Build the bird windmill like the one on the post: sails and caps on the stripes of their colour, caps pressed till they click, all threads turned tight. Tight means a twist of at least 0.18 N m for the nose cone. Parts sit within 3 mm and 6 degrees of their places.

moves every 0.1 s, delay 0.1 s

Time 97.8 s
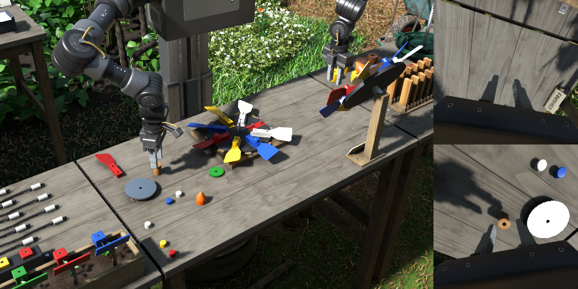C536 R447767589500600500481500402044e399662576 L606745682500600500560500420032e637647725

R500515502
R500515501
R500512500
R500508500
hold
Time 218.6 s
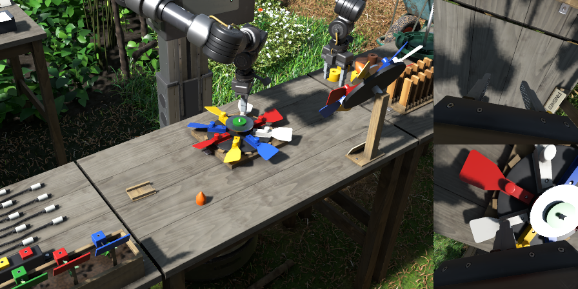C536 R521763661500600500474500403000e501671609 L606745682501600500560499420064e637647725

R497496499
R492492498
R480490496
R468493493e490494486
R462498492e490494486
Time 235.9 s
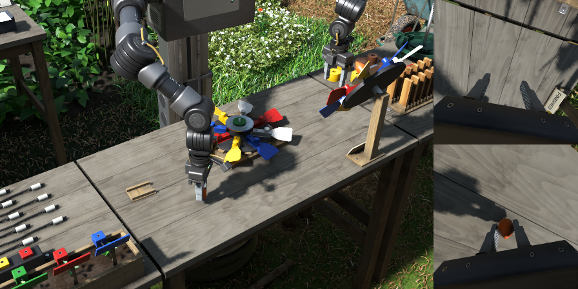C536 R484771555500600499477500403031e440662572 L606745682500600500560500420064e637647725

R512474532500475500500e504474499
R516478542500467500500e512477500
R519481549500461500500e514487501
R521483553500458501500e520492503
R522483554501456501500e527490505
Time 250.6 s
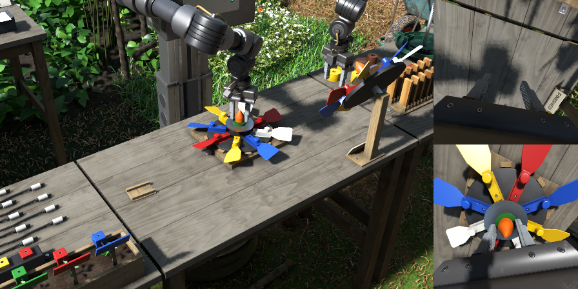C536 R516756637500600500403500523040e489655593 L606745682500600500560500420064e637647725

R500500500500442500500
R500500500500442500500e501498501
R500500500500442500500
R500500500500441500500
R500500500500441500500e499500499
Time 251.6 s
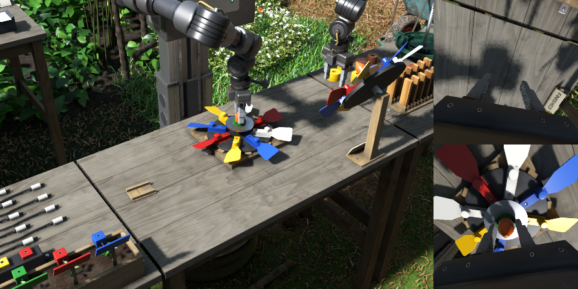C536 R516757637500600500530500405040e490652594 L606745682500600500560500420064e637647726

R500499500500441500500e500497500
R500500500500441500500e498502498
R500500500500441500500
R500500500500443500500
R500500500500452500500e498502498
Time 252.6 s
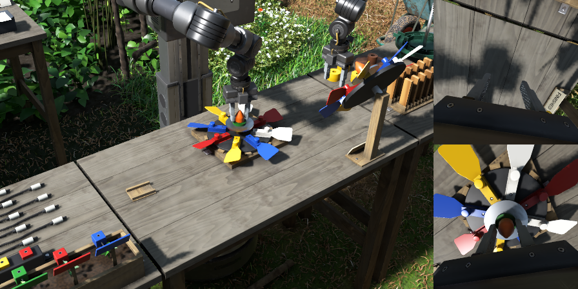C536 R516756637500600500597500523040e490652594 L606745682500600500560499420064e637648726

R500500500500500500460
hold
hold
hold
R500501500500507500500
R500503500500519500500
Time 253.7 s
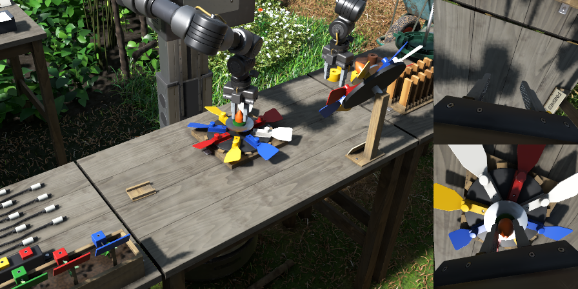C536 R516756637500600500587500450031e489656593 L606745682500600500560499420064e637648726

R499505500500559500500
R499505500500559500500
R499505500500560500500
R499505500500560500500e500502500
R499505500500560500500e501498500
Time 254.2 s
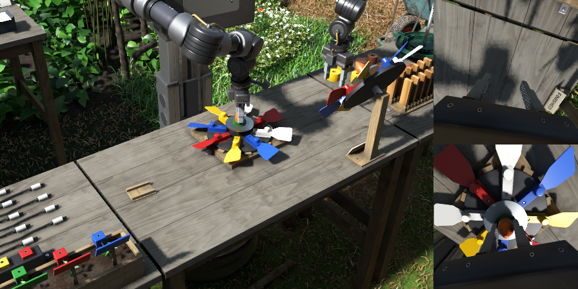C536 R516756637500600500499500400031e486662591 L606745682500600500560499420064e637648726

R499505500500559500500e499505500
R499505501500559500500e498509500
R499505501500559500500e501502501
R499505501500560500500e501502501
R499505501500560500500e497509499
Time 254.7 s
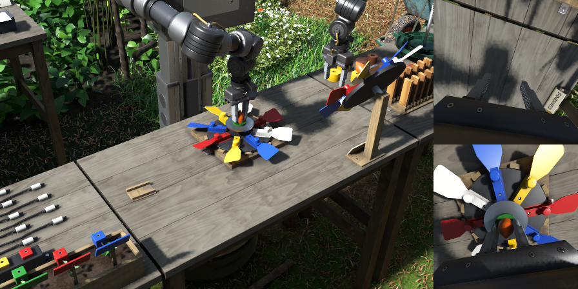C536 R516757637500600500413500451031e486661592 L606745682500600500560499420064e637647726

R499505501500560500500e500502500
R500505501500560500500e501502501
R500505501500559499500e498506499
R500505501500560499500e500502500
R500505501500560500500e502499501
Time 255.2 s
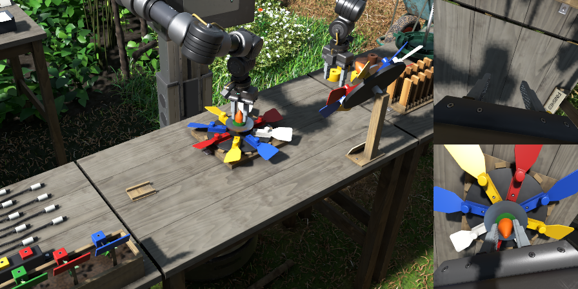C536 R516757637500600500415500553031e486662591 L606745682501600500560499420064e637648726

R500505501501560500500e498507500
R500505501501560500500e497508499
R500505501500554500500e502499501
R500505500500543500500e501499500
R500505500500529500500
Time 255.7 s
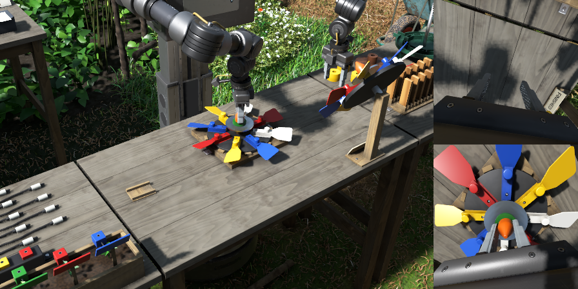C536 R516757637500600500498500600031e487661592 L606745682501600500560499420064e637648726

R500505500500514500500
hold
hold
R500502500500501499510
R500501500500499499500
R500500500500487500500
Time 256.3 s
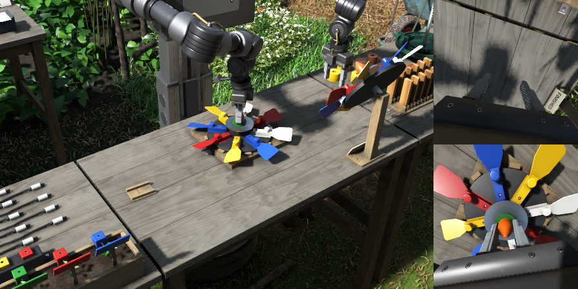C536 R516757637500600500517500599031e486661592 L606745682500600500560499420064e637648726

R500500500500473500500
R500500501500459500500
R499500501500448500500e504490502
R499500500500442500500
R500500499500441500500
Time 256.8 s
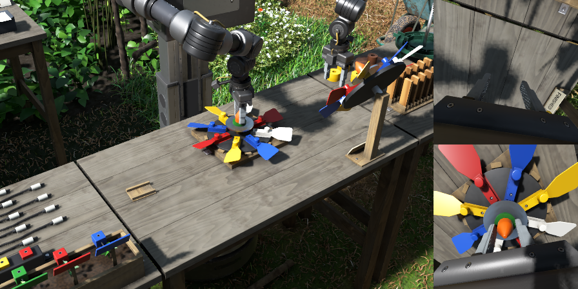C536 R516757637500600500463500593041e487659592 L606745682500600500560499420064e637647726

R500500500500441500500e505489503
R500499500500442500500
R500500500500441500500
R500500500500441500500
R500500500500441500500e501497501
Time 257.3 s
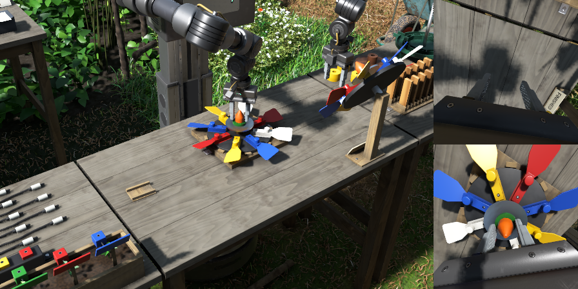C536 R516757637500600500401500513041e490653593 L606745682500600500560500420064e637648726

R499500500500441500500
R500500500500441500500
R500500500500441500500e498503498
R500500500500442500500
R499500500500441500500
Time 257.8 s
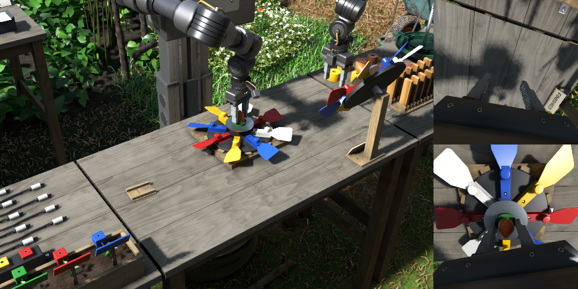C536 R517757637500600500440500420041e490652594 L606745682500600500560500420064e637648726

R500500500500442500500e500499500
R500500500500442500500e498502498
R500500500500442500500
R499500500500441500500e498503498
R499500500500441500500
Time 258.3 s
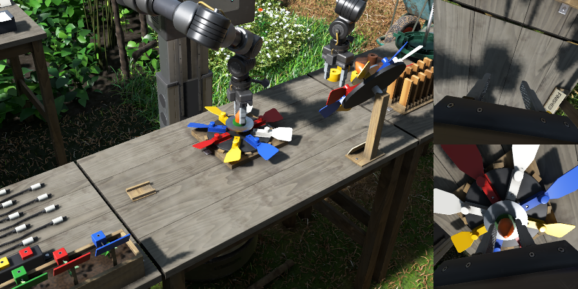C536 R516757637500600500540500408041e491652594 L606745682500600500560500420064e637647725

R500500500500441500500
R500500500500441500500e500499500
R500500500500443500500e497503497
R500500500500451500500
R500500500500464500500
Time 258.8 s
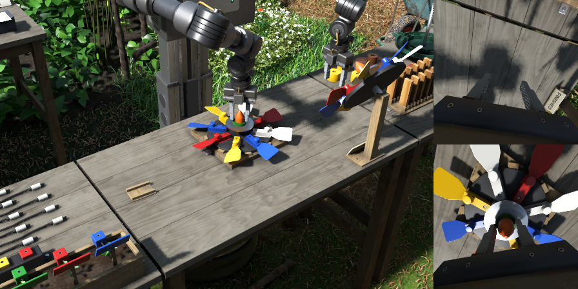C536 R516757637500600500599500490041e490653594 L606745682500600500560499420064e637648726

R500500500500480500500
hold
R499500500500499500500
hold
hold
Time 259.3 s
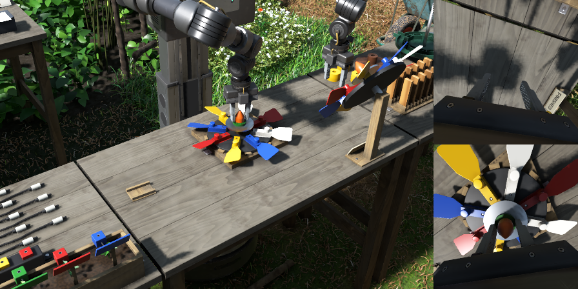C536 R516757637500600500597500524041e491651594 L606745682500600500560500420064e637648726

hold
R500500500500500500460
hold
hold
hold
hold
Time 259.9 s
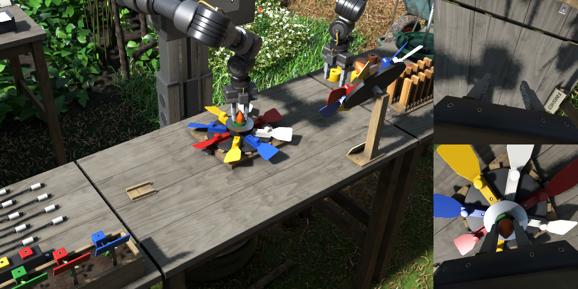C536 R516757637500600500597500524031e491651594 L606745682500600500560500420064e637648726

hold
R500500500500502500500
R500502500500513500500
R500504500500527500500
R500504500500542500500
R500504500500552500500
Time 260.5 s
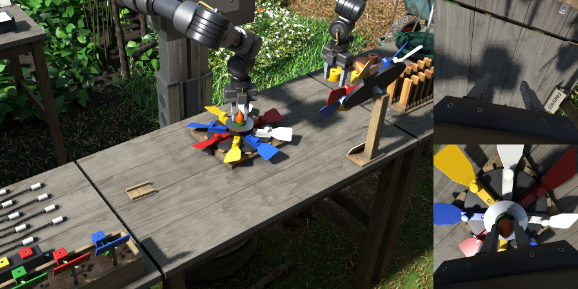C536 R516757637500600500600500505030e490653594 L606745682500600500560499420064e637648726

R500504500500558500500
R500504500500559500500
R499504500500560500500
R499504500500559500500
R499504500500560500500e496513499
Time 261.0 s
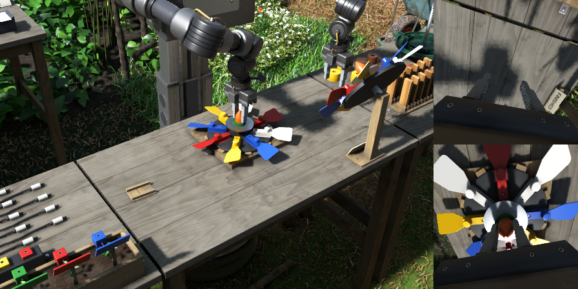C536 R517757637500600500559500419030e488659592 L606745682500600500560499420064e637648726

R499504500500560499500e496512499
R499504500500560499500e496511499
R499504500500560500500e501501501
R499504500500559500500e501501501
R499504501500560500500e498506499
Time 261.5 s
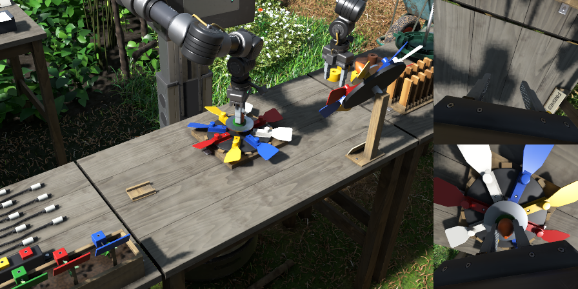C536 R517757637500600500458500409030e486662591 L606745682500600500560499420064e637647726

R499504501500559500500e501502501
R499504501500559500500e502499501
R499504501500559500500e499505500
R500504501500559500500e498509500
R500504501500559500500e501502501
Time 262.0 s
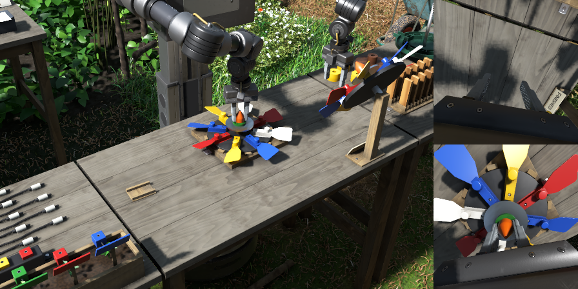C536 R516757637500600500400500492030e486662592 L606745682500600500560499420064e637647726

R500504501500560499500e501501501
R500504501500560499500e499505500
R500504501500559499500e501501501
R500504501500559499500e501501501
R500504501500558499500e498505499
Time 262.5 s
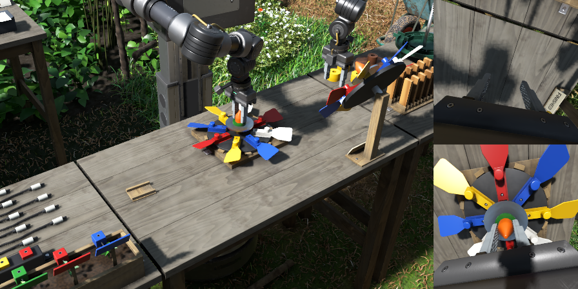C536 R516757637500600500444500583030e486662592 L606745682500600500560500420064e637648726

R500504500500549499500
R500504500500537500500
R500504500500522500500
hold
hold
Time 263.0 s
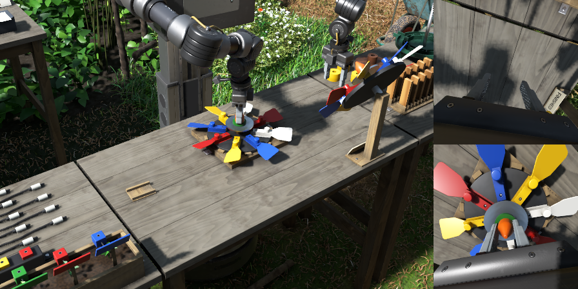C536 R516757637500600500516500599030e485664591 L606745682500600500560499420064e637648726

hold
R500502500500500500510
R500500500500498500500
R500500500500487500500
R500500500500474500500
R500500501500459500500
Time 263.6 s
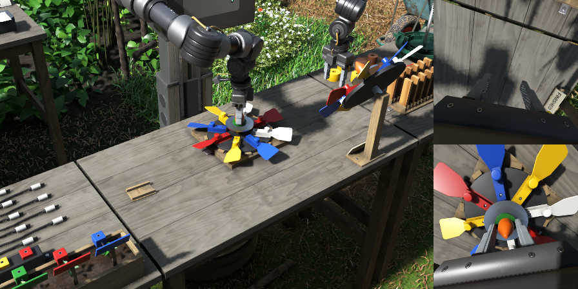C536 R516757637500600500510500599040e485664591 L606745682500600500560500420064e637648726

R500499501500448500500e504489501
R500500500500442500500
R500500500500442500500
R500500500500441500500e505490503
R500499500500441500500
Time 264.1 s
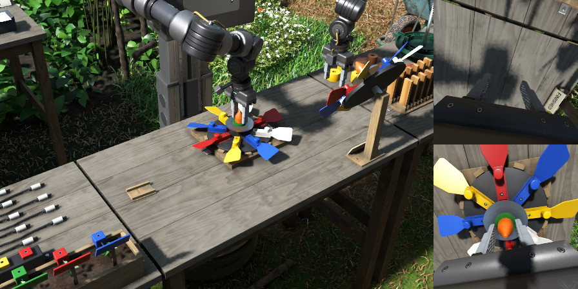C536 R516757637500600500428500570040e487660592 L606745682500600500560499420064e637647726

R500500500500441500500
R499500500500441500500e505488503
R499500500500441500500
R500500500500441500500
R500500500500442500500e501498501
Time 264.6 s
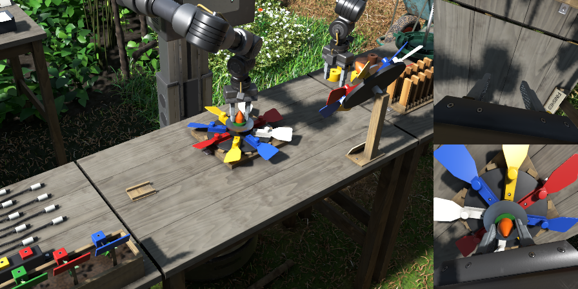C536 R516757637500600500404500471040e490654594 L606745682500600500560500420064e637648726

R500500500500441500500
R500500500500441500500
R500500500500442500500e499501499
R499500500500442500500e497506498
R499500500500441500500
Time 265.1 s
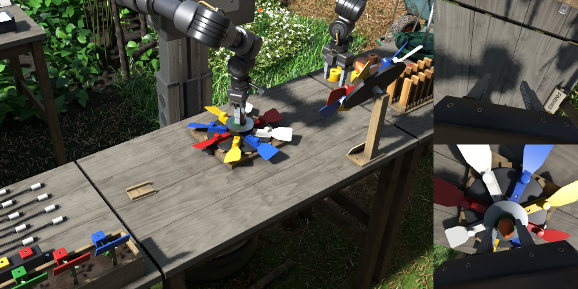C536 R516757637500600500477500403040e491652594 L606745682500600500560499420064e637647726

R500500500500441500500e501498501
R500500500500441500500e499500499
R500500500500441500500
R500500500500442500500e499500499
R500500500500441500500e498502498
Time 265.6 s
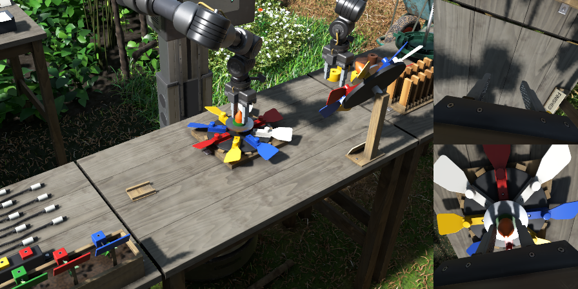C536 R516757637500600500574500433040e491652594 L606745682500600500560499420064e637647726

R500500500500443500500
R500500500500452500500
R500500500500464500500
R499500500500479500500
hold
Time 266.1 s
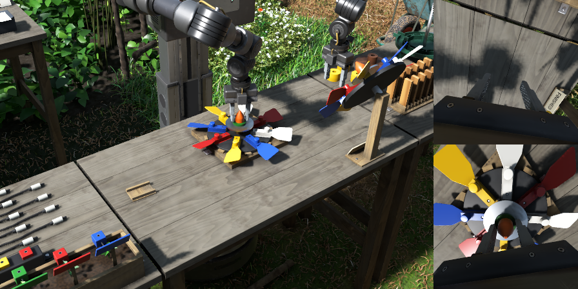C536 R516757637500600500599500516040e491651595 L606745682500600500560499420064e637648726

hold
hold
R500500500500500500460
hold
hold
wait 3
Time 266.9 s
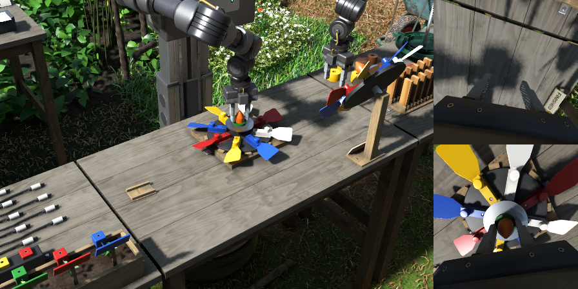C536 R516757637500600500597500523040e491651595 L606745682500600500560500420064e637648726

hold
hold
hold
hold
R500501500500507500500
R500503500500519500500
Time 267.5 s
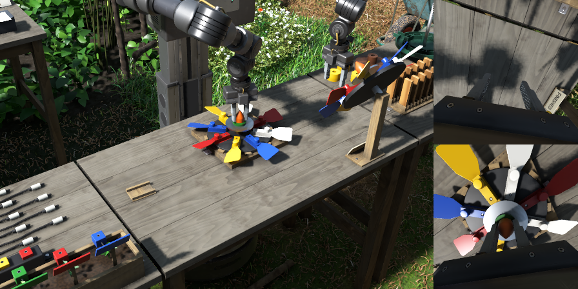C536 R516757637500600500597500523031e491651595 L606745682500600500560500420064e637648726

R500504500500533500500
R500504500500547500500
R500504500500555500500
R500504500500557500500
R500504500500558500500
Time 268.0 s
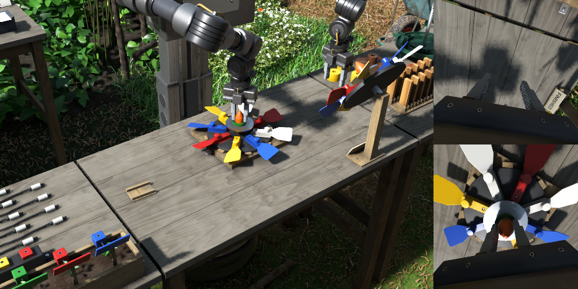C536 R516757637500600500592500461031e489655593 L606745682500600500560499420064e637648726

R500504500500558500500
R499504500500558500500
R499504500500557500500e495511497
R499504500500557500500e496510498
R499504500500558500500e495513498
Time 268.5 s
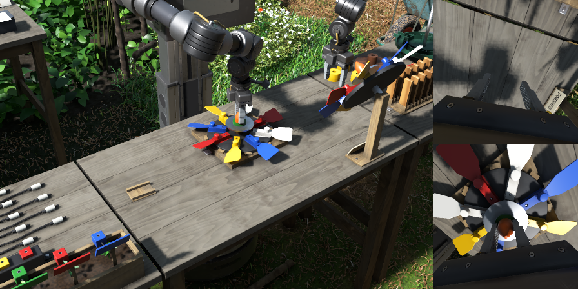C536 R516757637500600500514500401031e487660592 L606745682500600500560499420064e637648726

R499504500500558499500e497508499
R499504500500558499500e500500500
R499504500500557500500e500502500
R499504500501557500500e498507500
R500504500501558500500e500500500
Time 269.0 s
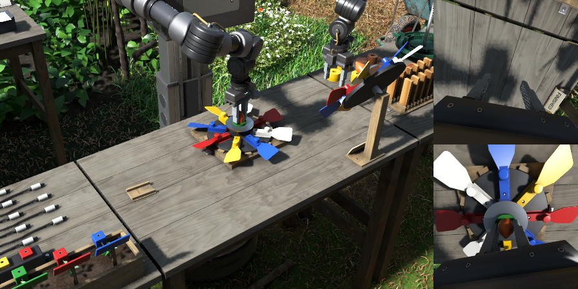C536 R516757637500600499423500436031e486662592 L606745682500600500560499420064e637648726

R500504500501558500500e501499501
R500504500500558500500
R500504500500557500500e499505500
R500504500500557499500e500501500
R500504500500558499500e499504500
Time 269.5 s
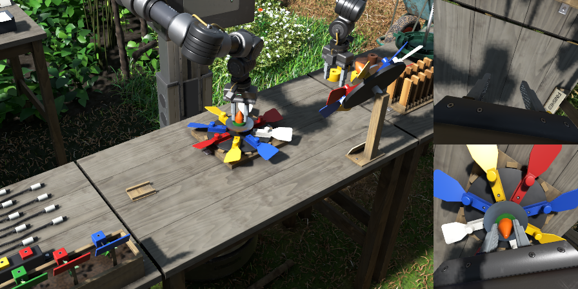C536 R516757637500600500405500532031e486662592 L606745682500600500560499420064e637647726

R500504500500558499500e497508499
R500504500500558500500e501501501
R500504500500552500500e501501501
R500504500500543500500e499505500
R500504500500534499500e497508499
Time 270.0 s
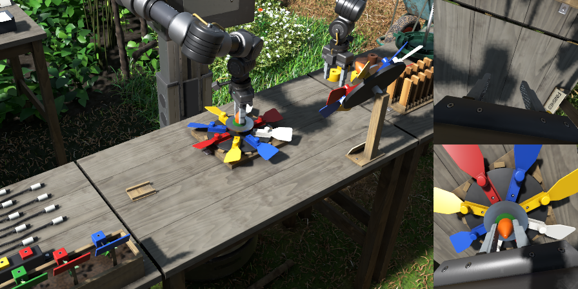C536 R516757637500600500476500597031e486662592 L606745682501600500560499420064e637647726

R500503500500528499500e498507500
R500503500500521500500
hold
R500503500500505500500
hold
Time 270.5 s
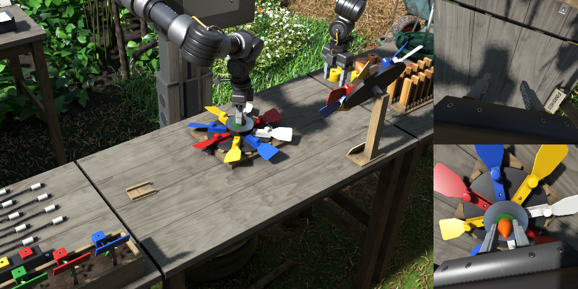C536 R516758637500600500516500599031e485664591 L606745682500600500560499420064e637647726

hold
R499503500501502500516
hold
hold
R500501500
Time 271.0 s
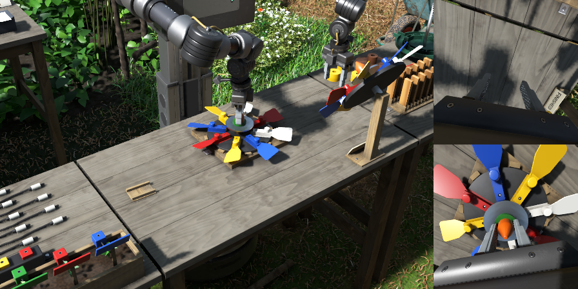C536 R516758637500600500518500598041e485664591 L606745682500600500560499420064e637648726

R500499500
R500496500
R500492500
R500486500e504481500
R498481499e505471500
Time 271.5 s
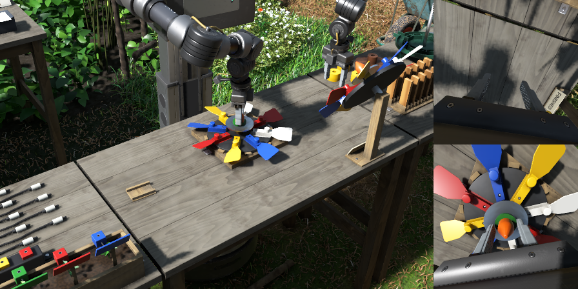C536 R516757637500600500518500598046e485664591 L606745682500600500560499420064e637647726

R493476495e499468496
R487476490e489475490
R479479482
R470484475
R462489467
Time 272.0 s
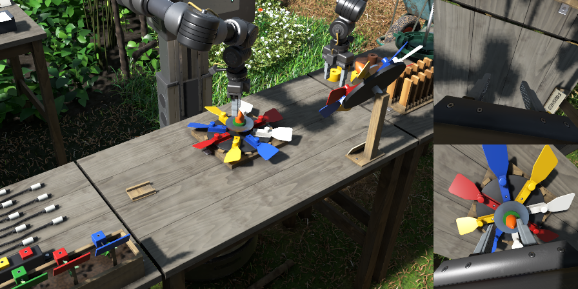C536 R511746633500600500518500598046e481650587 L606745682500600500560500420064e637648726

R457494464
R455496462
R454496462e440491480
R453496461
R454496461
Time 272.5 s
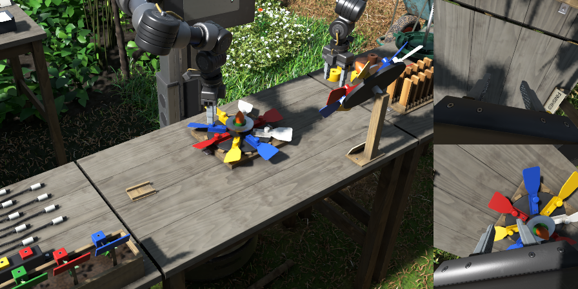C536 R490742614500600500518500598046e453645574 L606745682500600500560500420064e637647726

R454497461
R454497461
R453496461e432493504
R454496461e435498509
R455496462
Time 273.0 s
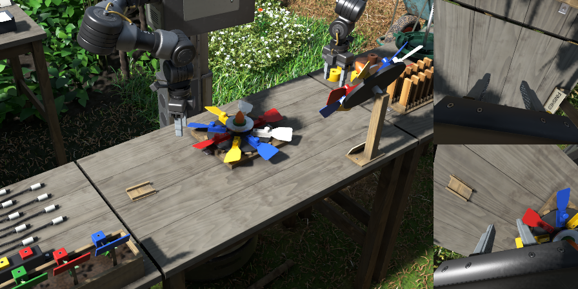C536 R465740594500600501518499598046e416643571 L606745682500600500560500420064e637648726

R456498463
R463501468
R469505474
R478507481
R486508488
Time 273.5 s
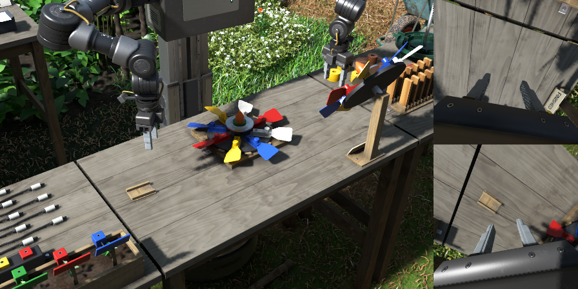C536 R445740576501600501518499598046e390644578 L606745682500600500560499420064e637648726

R493508494
R498506498
R500504500
hold
R500500500
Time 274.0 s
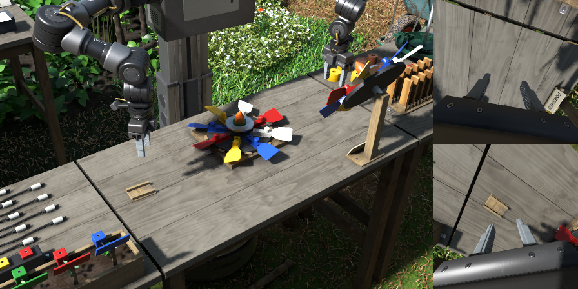C536 R441743573500600500518500598046e387646580 L606745682500600500560499420064e637648726

hold
hold
hold
hold
hold
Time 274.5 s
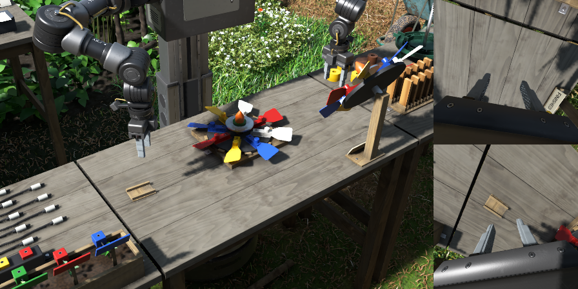C536 R441743573500600500518500598046e387646580 L606745682500600500560499420064e637648726

hold
hold
hold
hold
hold
